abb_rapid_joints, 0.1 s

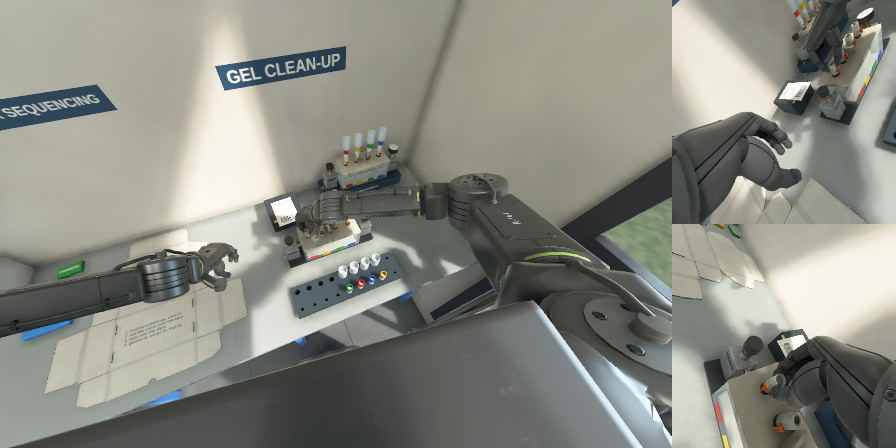R joints 63 30 -96 93 39 -42 42, 513 -21 929, 1 0 -100, 76 65 0, 6, tips 13 29 104, 20 49 106, 5 45 104, -8 36 47, -18 35 43. L joints 85 63 -124 129 21 -49 80, 416 195 983, 0 0 -100, -95 30 0, 28, tips 13 -19 105, 20 -60 106, 5 -60 105, -8 -34 55, -18 -33 50. Torso joints 874. Base. Head -14 56. Camera 123 -17 1532, 54 -13 -83, -24 -97 0
T_ROB_R: MoveAbsJ [62.9,30.1,-95.8,93.2,39.0,-42.0,42.0], vmax, fine, tool0;
T_ROB_R: g_MoveTo 6.0;
T_ROB_R: Set_thumb [12.5,28.6,104.3];
T_ROB_R: Set_index [19.7,49.4,105.7];
T_ROB_R: Set_middle [5.1,45.0,104.0];
T_ROB_R: Set_ring [-8.4,35.8,47.0];
T_ROB_R: Set_little [-18.0,34.6,42.8];
T_ROB_L: MoveAbsJ [85.3,62.9,-123.7,129.1,20.6,-48.6,80.4], vmax, fine, tool0;
T_ROB_L: g_MoveTo 27.7;
T_ROB_L: Set_thumb [12.7,-19.3,104.9];
T_ROB_L: Set_index [20.0,-59.7,105.6];
T_ROB_L: Set_middle [5.3,-59.7,105.2];
T_ROB_L: Set_ring [-8.2,-34.2,55.2];
T_ROB_L: Set_little [-18.1,-32.8,50.1];
Set_torso [874.5];
Set_base [0.0,0.0,0.0];
Set_head [-14.0,56.0];

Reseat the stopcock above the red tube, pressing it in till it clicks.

T_ROB_R: MoveAbsJ [62.5,29.7,-96.1,92.3,39.2,-41.0,41.3], vmax, fine, tool0;
T_ROB_R: g_MoveTo 0.0;
T_ROB_R: Set_thumb [16.5,50.5,95.3];
T_ROB_R: Set_index [17.0,34.4,99.8];
T_ROB_R: Set_middle [5.2,40.6,102.3];
T_ROB_R: Set_ring [-8.6,36.0,46.6];
T_ROB_R: Set_little [-17.4,33.9,43.4];
T_ROB_L: MoveAbsJ [85.3,62.9,-123.7,129.0,20.7,-48.5,80.3], vmax, fine, tool0;
T_ROB_L: g_MoveTo 27.9;
T_ROB_L: Set_thumb [12.8,-19.4,104.9];
T_ROB_L: Set_index [20.2,-60.3,105.5];
T_ROB_L: Set_middle [5.3,-59.6,105.2];
T_ROB_L: Set_ring [-8.2,-34.2,55.3];
T_ROB_L: Set_little [-18.0,-32.7,50.2];
